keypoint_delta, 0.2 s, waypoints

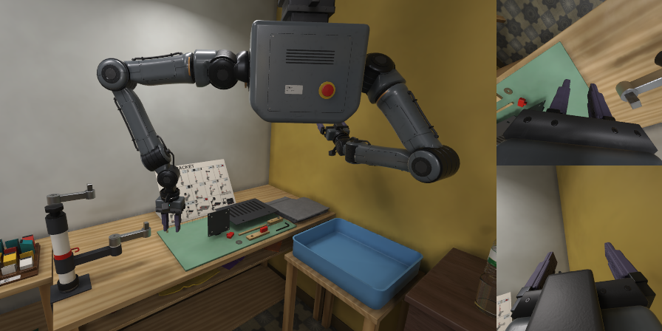R 392 107 1221, -10 -39 92, 99 -6 9, 94. L -278 483 863, -2 100 7, -100 -3 6, 35. Base. Camera 1394, 1 26 97, 100 -2 0

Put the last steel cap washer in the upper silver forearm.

R500500500 L544519527501500497501499495 B500500500
